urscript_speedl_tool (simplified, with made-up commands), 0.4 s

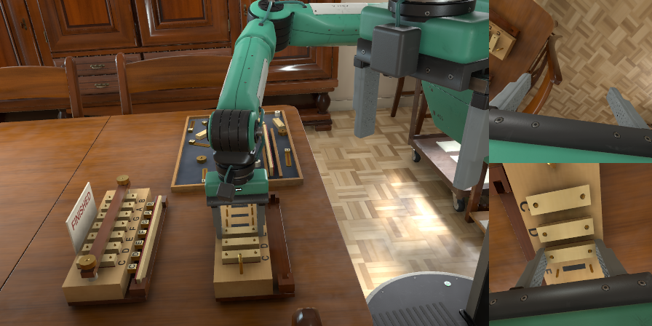R -38 511 669, -1 100 0, -100 -1 -3, 67. L 144 188 362, 0 100 1, 48 0 -87, 110. Base. Camera 576, -3 48 88, 100 6 0

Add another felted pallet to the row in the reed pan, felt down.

right: speedl(in_tool([0.000, 0.002, 0.002, 0.00, 0.00, 0.00]), a=5)
right: rq_move(64)
left: speedl(in_tool([0.000, 0.000, 0.000, 0.00, 0.00, 0.00]), a=5)
left: rq_move(0)
set_base([0.000, 0.000, 0.000])
